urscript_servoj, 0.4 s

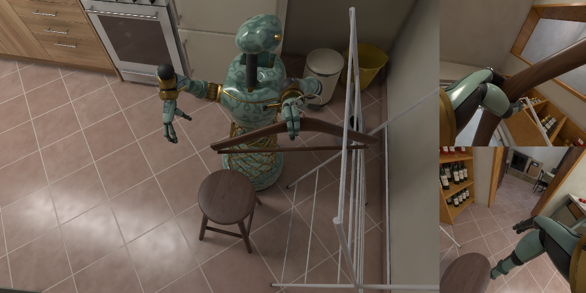R joints 149 37 86 65 110 99 -124, 394 -175 986, 5 40 -92, 97 -25 -6, 81, tips 13 -10 103, 18 89 104, 3 90 105. L joints 160 16 56 50 -115 -39 52, 494 188 1220, 94 26 -23, -25 5 -97, 12, tips 13 -25 102, 16 -53 103, 3 -46 99. Torso joints 380. Camera 880 166 1798, -47 -21 -86, -26 96 -9
servoj([2.6006, 0.6543, 1.5070, 1.1270, 1.9117, 1.7361, -2.1635]) # right
rq_move(0) # right
set_thumb([0.013, -0.010, 0.103]) # right
set_index([0.018, 0.089, 0.104]) # right
set_middle([0.003, 0.090, 0.105]) # right
servoj([2.7977, 0.2863, 0.9699, 0.8661, -2.0045, -0.6794, 0.9139]) # left
rq_move(218) # left
set_thumb([0.013, -0.025, 0.102]) # left
set_index([0.016, -0.053, 0.103]) # left
set_middle([0.003, -0.046, 0.099]) # left
set_torso([0.380])

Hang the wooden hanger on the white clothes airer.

servoj([2.8322, 0.4299, 0.9446, 0.9221, -1.9511, -0.5984, 0.7848]) # left
rq_move(255) # left
set_thumb([0.017, -0.055, 0.090]) # left
set_index([0.017, -0.035, 0.097]) # left
set_middle([0.004, -0.044, 0.098]) # left
